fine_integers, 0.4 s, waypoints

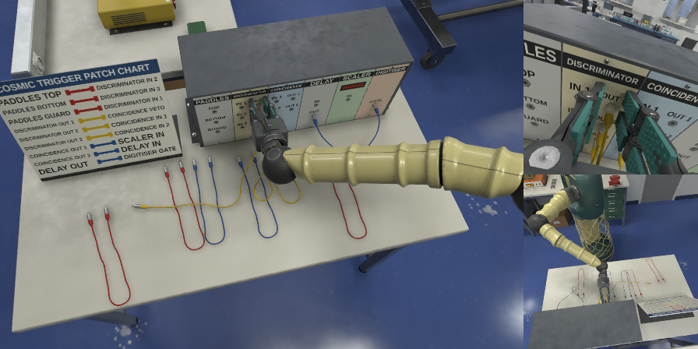R 1015 -468 198, 82 -46 -34, -49 -87 0, 26. Camera 594 -69 989, 31 -31 -90, -67 -74 2
101548,-46827,19787,22770,-5989,15981,2596

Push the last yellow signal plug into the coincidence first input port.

100637,-46509,21147,22847,-5919,16017,2594
